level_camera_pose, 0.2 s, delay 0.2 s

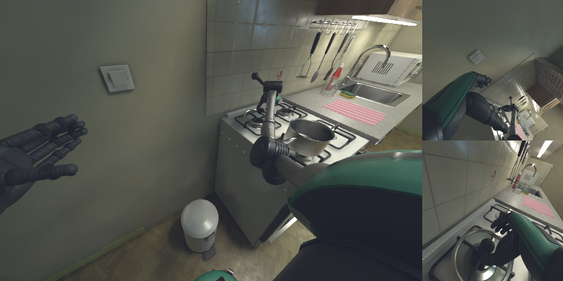R 303 347 749, -12 91 41, 73 -19 65, 65, tips 15 6 125, 21 87 126, 4 86 125, -12 86 122, -27 87 109. L -220 156 174, 86 -11 50, 51 11 -85, 96, tips 15 12 123, 21 -106 124, 4 -106 125, -13 -107 122, -28 -104 102. Camera 476, 2 64 77, 100 -4 0
R576587437488591541573481565065t500500500i500500500m500500500r500500500l500500500 L445539293586489550551511415096t500500500i500500500m500500500r500500500l500500500

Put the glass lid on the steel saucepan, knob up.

R575595438488591541573480566055t500505500i500496500m500493500r500493500l500492500
